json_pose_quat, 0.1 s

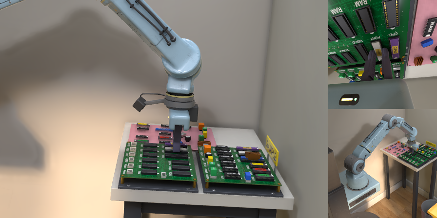R 684 53 33, 0 0 -100, 0 100 0, 14. Camera 630 -1143 416, 2 97 -24, 100 0 6
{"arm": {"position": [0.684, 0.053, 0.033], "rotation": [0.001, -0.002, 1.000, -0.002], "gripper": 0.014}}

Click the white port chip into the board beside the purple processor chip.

{"arm": {"position": [0.684, 0.053, 0.031], "rotation": [-0.002, -0.003, 1.000, 0.000], "gripper": 0.000}}
